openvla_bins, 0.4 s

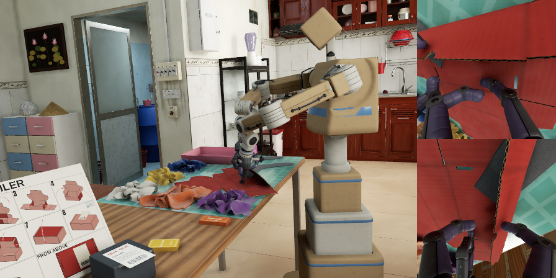R 179 151 1775, 5 99 -11, 99 -3 17, 42, tips 0 -26 130, 0 33 130. L 152 194 1701, -9 86 51, 14 52 -84, 0, tips 0 -4 145, 0 -12 108. Base. Camera 1287, -7 -98 -16

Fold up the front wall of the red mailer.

153 118 131 125 125 147 77 128 129 128 128 128 128 128 128 128 128 128 128 43 128 130 128 128 128 128 128 128 128
